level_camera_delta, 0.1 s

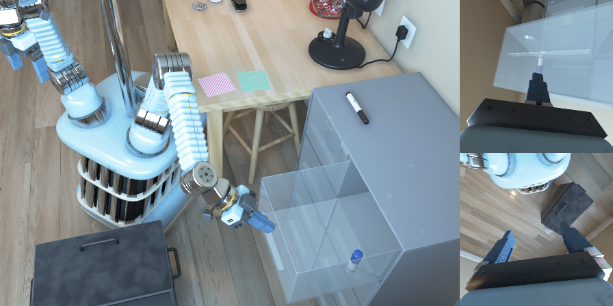R -533 745 936, 0 100 0, 86 0 -52, 94. L 111 945 569, 78 58 -23, 28 0 96, 0. Camera 1708, 1 76 65, 100 -1 0

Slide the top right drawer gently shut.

R500500500500500500500 L530499508500500500500
